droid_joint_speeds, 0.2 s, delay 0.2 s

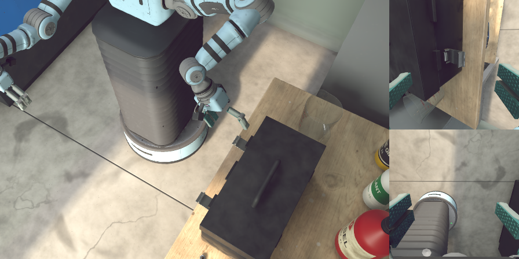R joints 70 0 46 0 -115 0, 553 -212 76, 0 0 -100, 0 -100 0, 120. L joints -14 125 117 -94 81 33, 311 513 173, -2 56 -83, -3 -83 -56, 120. Torso joints 318. Camera 840 708 1206, -39 -24 -89, -51 86 0

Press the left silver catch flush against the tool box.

[0.00, 0.00, 0.01, 0.00, -0.01, 0.00, 0.00, 0.01, -0.03, 0.01, -0.03, 0.02, 0.00, 0.00, 0.000]
